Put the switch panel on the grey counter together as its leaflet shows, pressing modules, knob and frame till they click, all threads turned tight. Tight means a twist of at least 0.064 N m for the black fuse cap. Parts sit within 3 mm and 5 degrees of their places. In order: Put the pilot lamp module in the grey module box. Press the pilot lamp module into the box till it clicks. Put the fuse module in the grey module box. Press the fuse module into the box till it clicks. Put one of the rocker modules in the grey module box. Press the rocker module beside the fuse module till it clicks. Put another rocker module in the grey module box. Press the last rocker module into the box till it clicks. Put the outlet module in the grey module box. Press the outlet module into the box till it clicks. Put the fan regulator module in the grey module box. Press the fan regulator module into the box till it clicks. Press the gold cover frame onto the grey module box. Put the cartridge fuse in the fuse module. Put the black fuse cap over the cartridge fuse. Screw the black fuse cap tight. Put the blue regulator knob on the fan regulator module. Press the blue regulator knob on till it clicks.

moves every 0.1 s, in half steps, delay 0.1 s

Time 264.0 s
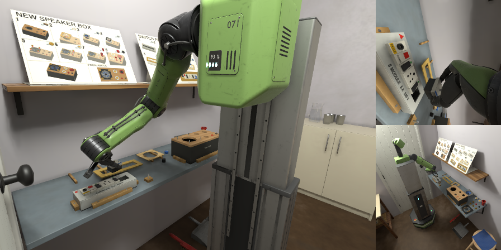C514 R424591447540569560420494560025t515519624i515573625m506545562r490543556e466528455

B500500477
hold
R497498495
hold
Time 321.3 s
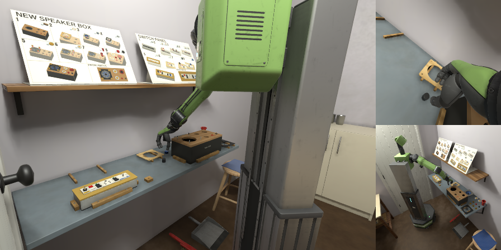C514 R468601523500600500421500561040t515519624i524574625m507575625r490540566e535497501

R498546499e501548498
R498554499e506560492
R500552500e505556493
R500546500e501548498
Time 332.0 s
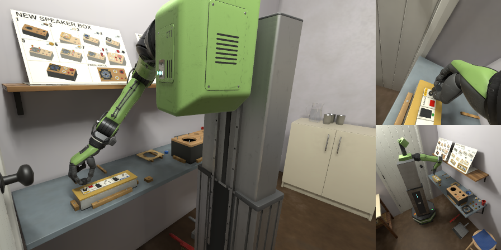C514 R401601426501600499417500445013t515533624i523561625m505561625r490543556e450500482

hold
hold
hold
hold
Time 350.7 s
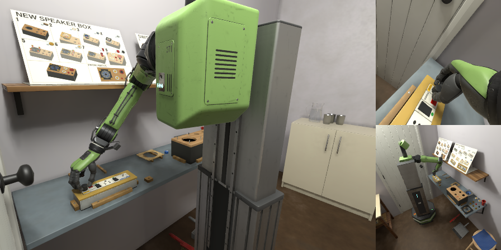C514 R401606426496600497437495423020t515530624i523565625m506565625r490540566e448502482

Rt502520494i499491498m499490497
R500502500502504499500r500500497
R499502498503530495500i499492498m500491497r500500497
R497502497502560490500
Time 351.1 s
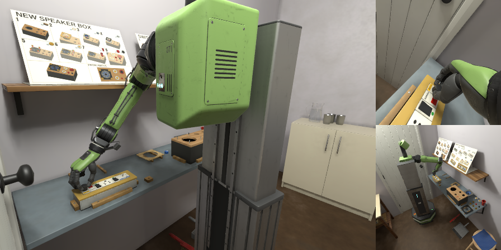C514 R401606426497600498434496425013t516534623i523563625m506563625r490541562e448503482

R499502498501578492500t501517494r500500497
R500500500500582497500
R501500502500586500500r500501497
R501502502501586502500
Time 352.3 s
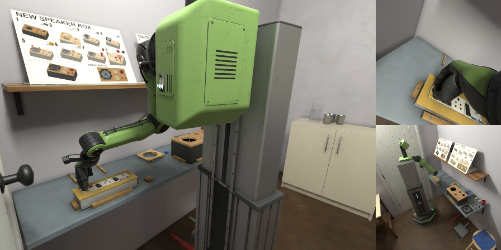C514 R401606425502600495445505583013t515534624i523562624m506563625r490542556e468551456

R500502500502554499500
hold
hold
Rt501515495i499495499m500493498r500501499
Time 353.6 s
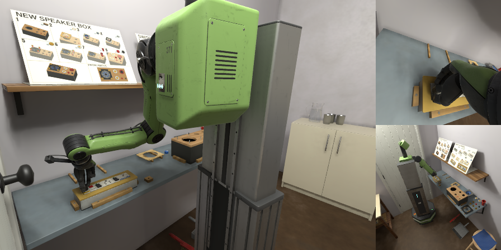C514 R401606425501600495473505596028t514525624i523568625m506569625r490541561e465554450

R500500500500496500500
R500498500498464501500r500500502
R500498500498424501500
R501498502500404503500
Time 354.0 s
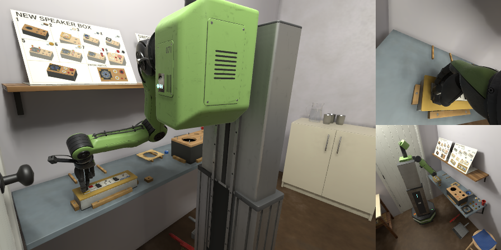C514 R401606426502600495448505585029t514525624i523569625m506569625r490540565e468550457

R503498500502402506500
R502500499502402506500
R500500497502402506500
R502500499501402504500i500501500
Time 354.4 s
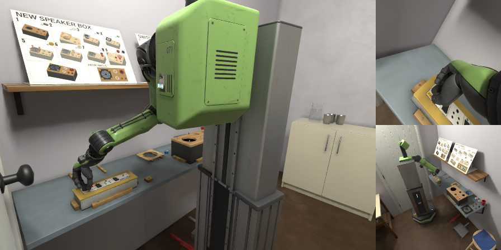C514 R401606426500600499404500529029t514525624i523569625m506569625r490541566e469532474

R502500499498402501500
R499500498499400498500
R499500498499402498500
R499502498500404503500
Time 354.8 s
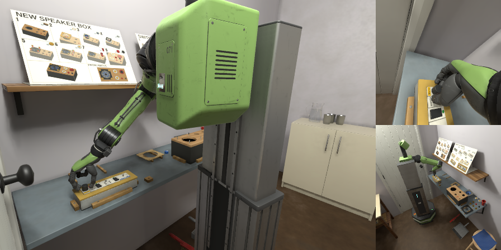C514 R401606426500600500406500465030t514525624i523570625m506569625r490541566e458513482

R501498502498410510500
R503496503497442508500
hold
hold
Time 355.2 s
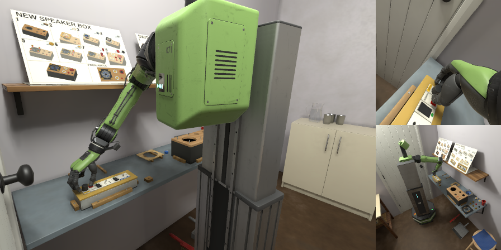C514 R401606426496600497437496423030t514525624i523570625m506569625r490541566e447502482

R500500500500500500500
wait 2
Rt501502501i500497500m500496500
Rt501510501i500489500m500495500
Rm500495500
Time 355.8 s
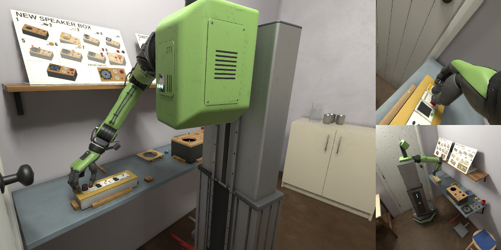C514 R401606426496600497437496422026t515526625i523568625m506567626r490541566e447502482

Rt500506500i500494500m500495500
Rt500501499i500499500m500495500
Rt501510497i499495499m500497499
R499500498500504500500t501517495i499492497m500496497r500500497
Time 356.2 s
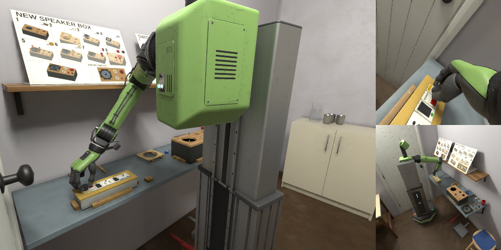C514 R401606426496600497437496423016t515531625i524561626m506562626r490541566e447502482

R499502498502530496500t501515495
R499500498502560490500t501514496r500500497
R499500498501578492500t502514496r500500497
R500500500500582497500t504519494i498491497m500493497
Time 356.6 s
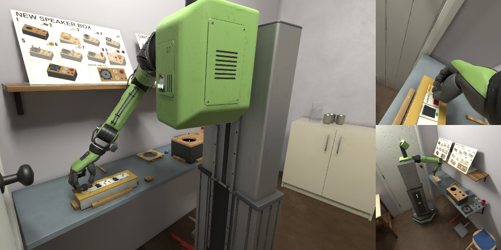C514 R401606426501600499412500452014t514533624i524560625m506562624r490541562e452507482

R500498500501584502500t504521493i498490497m500492497r500500497
R500498500501584502500t504522492i498489496
R500500500500582500500r500501497
R499500498500582497500t504520493m499492497
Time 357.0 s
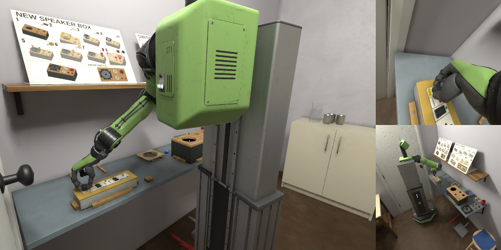C514 R401606426500600498400500505013t514533624i525561625m507562625r490541559e463520480

R497500500500582494500t504517494i497490497m499493497r500501498
R498500501498582494500t504518494r499501499
R498500501498584494500t504519493
R498500501498584494500i498489496r500501499
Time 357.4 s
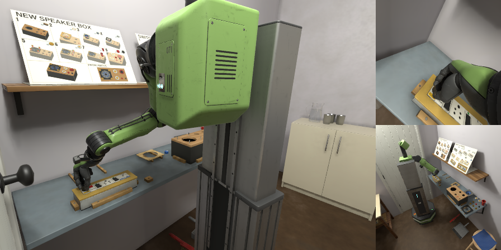C514 R401606425502600496427504568013t515533624i524561626m506562624r490542556e470545463

R498500501499584496500
R500500503502580499500
R501500502502552499500
R501500502502520499500t504517494i498491497m500494498
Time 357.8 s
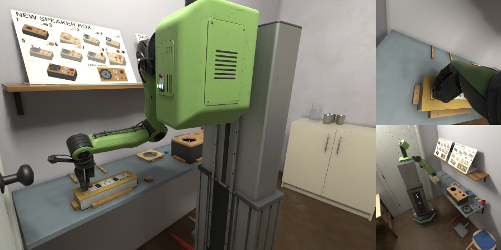C514 R401606425501600495472505596013t515533624i525560625m506562624r490543556e465554451

Rt504515495
Rt504514496i498492498m500495499
Rt502512497i498494498m500497499
Rt500505499i499497499m500499500
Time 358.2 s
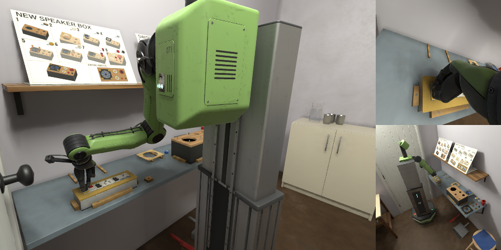C514 R401606425501600495474505596013t516532625i524561626m506561625r490543556e465554450

Rt499500500i500500499m500501500
Rt500499500i500502500m500502500
Rt500498500i500503500m500504500
Rt500497499i500504500m500505500
Rt500493499i500507500m500506500r500498504
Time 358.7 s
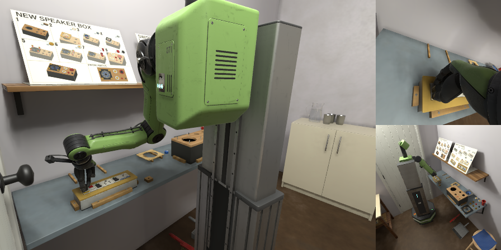C514 R401606425501600495474505596019t515530625i524564625m506565625r490543556e465554450

Rt500494499i500505500m500503500r500497506
Rt500497500r500498508
Ri499501500m500501500
R500498500500496500500r500500504
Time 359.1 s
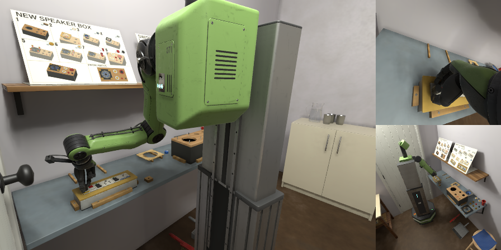C514 R401606425501600495474505596030t515524624i524569625m506569625r490540564e465554450

R498498501500464500500
R498498501498424501500
R501498502500406503500
R502498499502402506500
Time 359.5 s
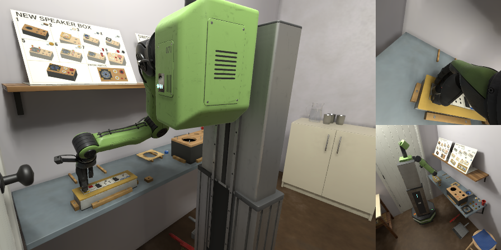C514 R401606426502600496434504575030t515524624i523570625m506570625r490540566e469547461

R502500496502402506500
R503500497502402506500
R503500500501402504500
R500500500500400503500
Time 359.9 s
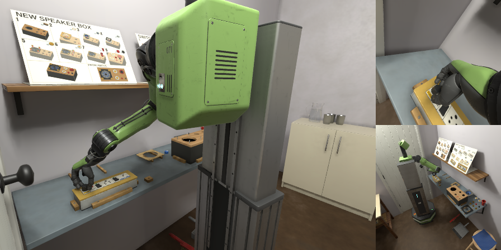C514 R401606426500600499402500520030t515524624i523570625m506570625r490540566e469532474

R499502498499400498500
R499502498499402498500
R499502498498404504500
R501498502498412510500
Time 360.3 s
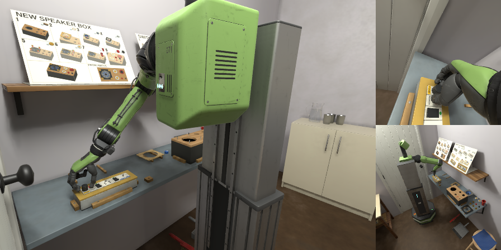C514 R401606425499600499419499441030t515524624i523570625m506570625r490540566e451506482

R503496503497442508500
hold
hold
hold
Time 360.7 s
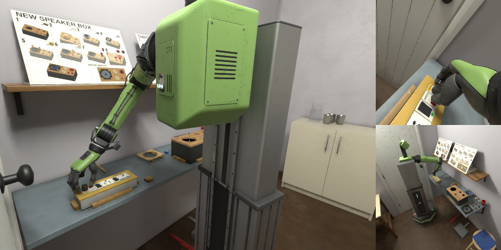C514 R401606426496600497437495423030t515524624i523570625m506570625r490540566e447503482

hold
hold
hold
R499498498
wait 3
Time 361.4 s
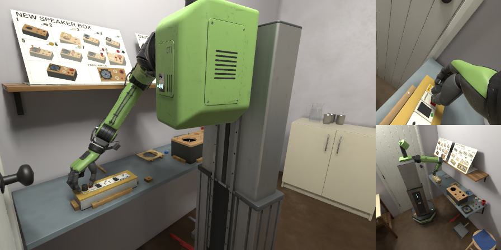C514 R401606426496600497437495423030t515524624i523570625m506570625r490540566e447502482

Rt500508500i500493500m501494501
Rt500502500i500498500m501500500
Rt500509498i500496499m500497499r500500499
Rt500504500i500495500m500495500r500500501
Rt500498500i500496500m500496500r500500501
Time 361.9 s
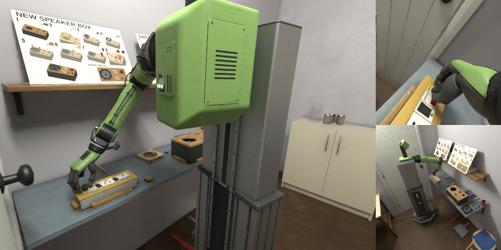C514 R401606426496600497437495423021t515530624i524565625m506566625r490540565e447502482

Ri500496500m500496500
Rt500502500i500499500m500499500
Rt501511498i499496499m500496499r500500498
Rt501518495i499492497m499493497r500500497
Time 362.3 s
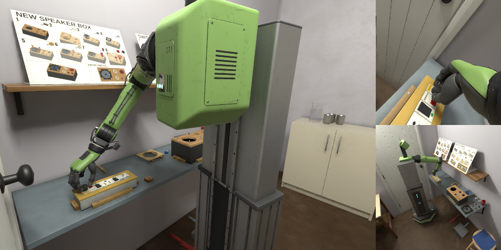C514 R401606426496600497437495423019t515529624i524562626m506563625r490540566e447502482

Rt501517495i499491497m499492497r500500497
R500500500502514499500t501517495i499490497m500492497r500500497
R499502498503544492500t501517494r500500497
R499500498502570490500t501518494m500492497r500500497
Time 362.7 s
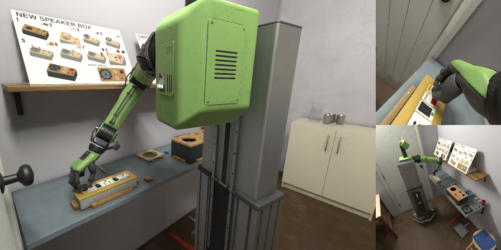C514 R401606426497600498430497429013t515533624i524560625m506561625r490540562e449504482

R500500500500582494500t503519493m499491496r500500497
R501500502500584500500t503520493r500501497
R501500502501584502500i497491497r500501497
R501500502500584500500m500491496
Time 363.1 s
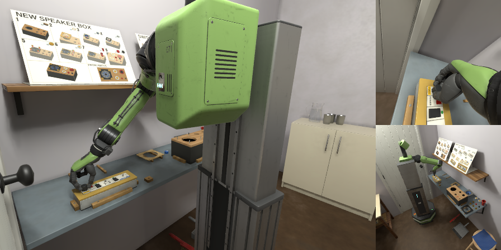C514 R401606426500600499402500481013t515533624i524560625m506561625r490541558e461518481

R500500500500584497500
R497500500499582496500i498490496r500501499
R497500500498582494500
R497500500498582494500
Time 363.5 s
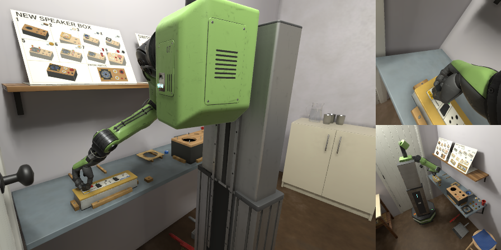C514 R401606426501600497409502542013t514533624i523560625m506561624r490542556e470538469

R498500501498584494500
R498500501499584496500
R498500501500584497500
R500500500503568497500
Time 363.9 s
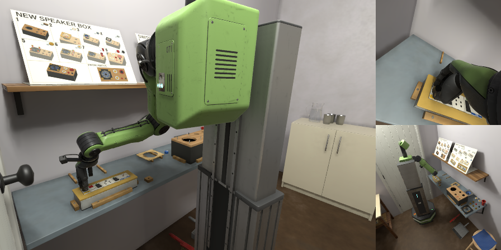C514 R401606425501600494452506588013t514532624i523560625m506561624r490542556e467552454

R500500500502534499500t504520493i499491497r500501499
R498500501502508499500
hold
R500500500500500500500
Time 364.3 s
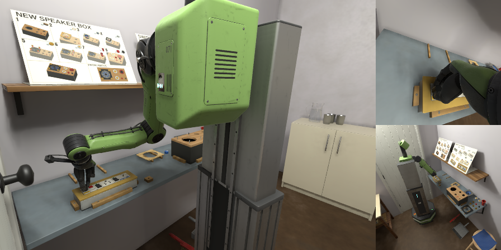C514 R401606425501600495474505596013t515532624i524560625m506561624r490543555e465554450

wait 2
Rt502512496i499495498m500495498
Rt500501500i500499500m500499500
Rt500499500i500501500m500501500
Rt500498500i500503500m500503500
Rt500497500i500504500m500504500
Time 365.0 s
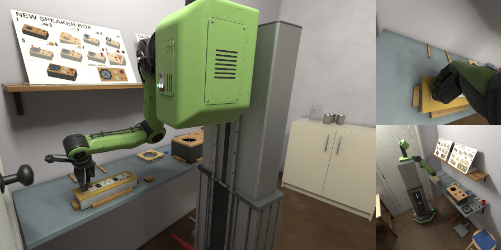C514 R401606425501600495474505596017t514530624i524561625m506562625r490543555e465554450

Rt500494500i500506500m500507500r500499502
R500500500i500506500r500498506
Rm500503501r500497507
Rr500498506
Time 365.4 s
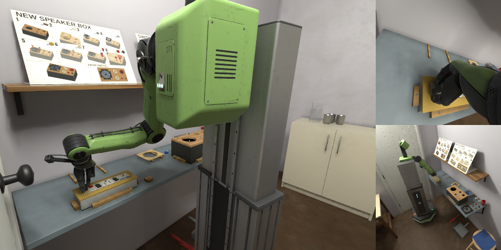C514 R401606425501600495474505596030t514524624i524569625m506569625r490541561e465554450

Rt501500500r500500505
R500500500500482500500
R501498502498442501500r500500502
R501498502500414503500
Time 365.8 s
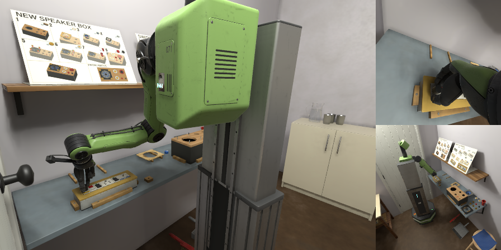C514 R401606426502600495456505589030t515524624i524569625m506569626r490540566e467551455

R503498500503404503500
R502500499502402506500
R500500497504400507500
R502500499502402506500
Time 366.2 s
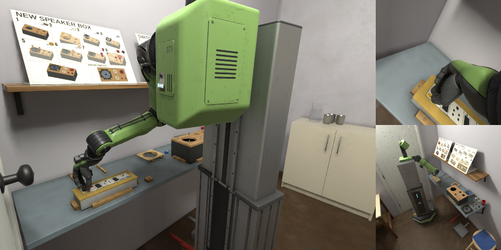C514 R401606426501600499407501537030t515524624i524569625m506569626r490540566e470535472

R502500499500402503500
R502500499497402500500
R499500498499400498500
R497502497500402500500
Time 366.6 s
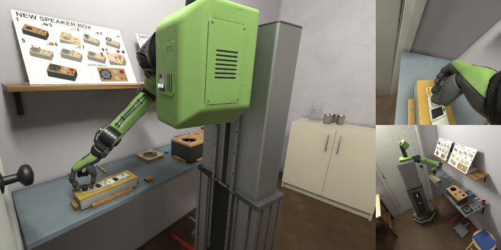C514 R401606426500600500406500465030t515524624i524569625m506569626r490540566e456510482

R499502498498406507500
R503498503498424510500
R504496505497462505500
R501498502498490501500
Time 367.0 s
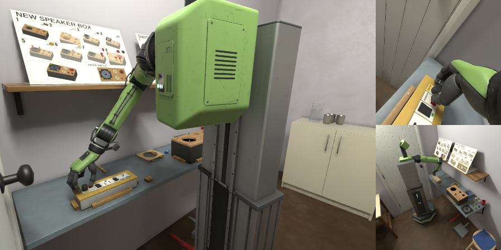C514 R401606426496600498437496423030t515524624i524569625m506569626r490540566e447502482

hold
hold
Rt500508500i499494501m500492500
Rt500502500i499499501m500499500
Rt500509498i499497499m500495498r500500499
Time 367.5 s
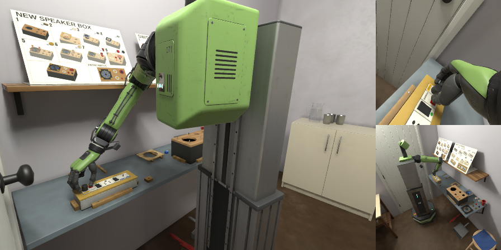C514 R401606426496600498437495423023t515528624i524566626m506565626r490540566e447502482

Rt500504500i500494500m500494500r500501500
Ri500495500m500496500r500500501
Rt500496500i500496500m500496500r500500501
Rt500506498i500498499m500498499r500500499
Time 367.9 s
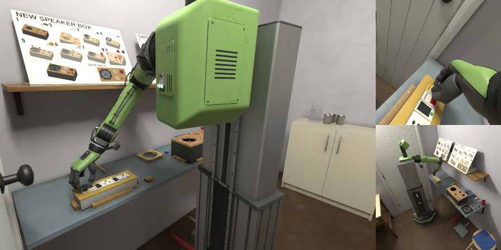C514 R401606426496600498437495423017t515530625i524563626m506561625r490540566e447502482

Rt501515495i499494497m500495497r500500497
Rt502521493i499491496m500492495
Rt502519494r500500497
R500500497500514497500i498490497m499492497r500500497
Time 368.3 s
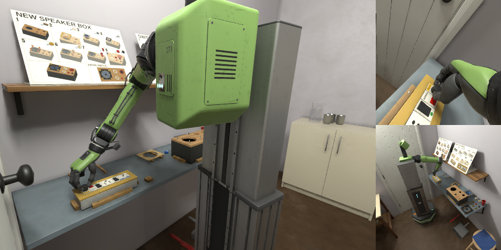C514 R401606426496600498437496423013t515533623i524562625m507560624r490540564e447502482

R499500496501544492500r500500497
R499500496502570490500r500500497
R499500498502582496500t503518494r500501497
R500500500500584500500
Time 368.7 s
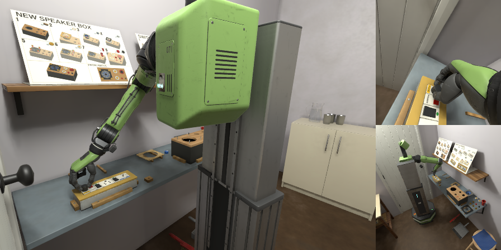C514 R401606426500600499413500451013t514533624i523562625m506559624r490540560e450505482

R503498500500584500500r500501498
R503500500500584500500
R499500498500584500500r500501498
R499500498499582496500
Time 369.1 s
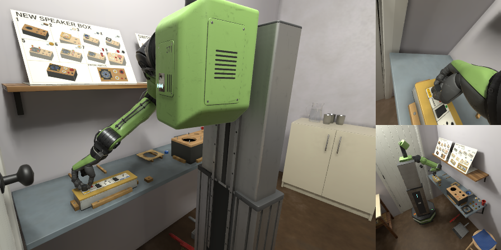C514 R401606426500600498401500513013t514533624i523562625m506559624r490542557e465523479

R497500497498584494500
R499500498498584494500
R499500498498584494500
R498500501499584496500
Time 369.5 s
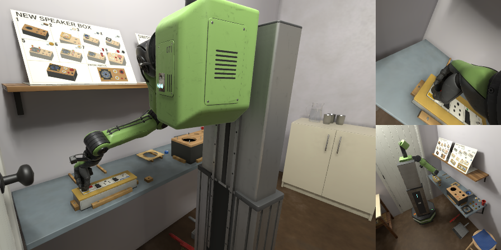C514 R401606425502600495433505574013t514533624i523562625m505559624r490542556e470546461

R498500501500584497500
R499500498502568499500
R499500498502534499500
hold
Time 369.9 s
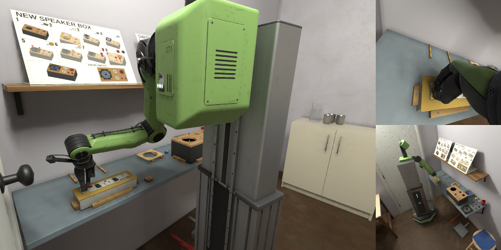C514 R401606425501600495473505596013t514533624i523562625m505559624r490542556e465554450

R498500501500500500500
hold
Rt502510497i499494499m500496499
Rt500501500i500499500m500499500
Rt500499500i500502500m500502500
Rt500498500i500503500m500503500
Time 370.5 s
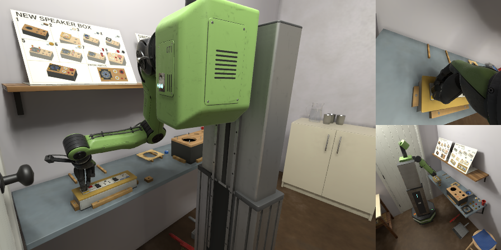C514 R401606426501600495474505596015t514531624i523562625m505559625r490542556e465554450

Rt500497500i500504500m500504500
Rt501495500i500505500m500507500r500499502
Rr500499505
Rm501505501r500498506
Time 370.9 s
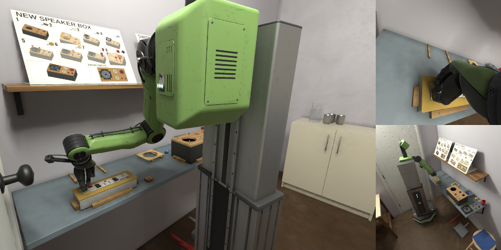C514 R401606426501600495473505596023t514527624i523567625m505564624r490542556e465554450

Ri500501500r500499506
Rt500499500r500499505
R500498500500482500500
R500498500498444501500
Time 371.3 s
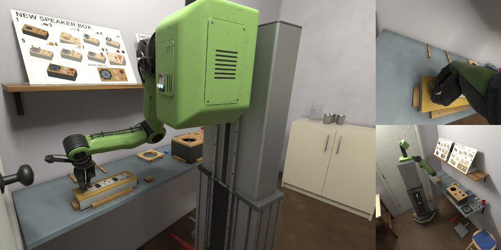C514 R401606425501600495472505596029t515525624i523569625m506569625r490540565e465553451

R501498502500414503500
R503498500501402504500
R503500497502400506500
R503500497504402507500
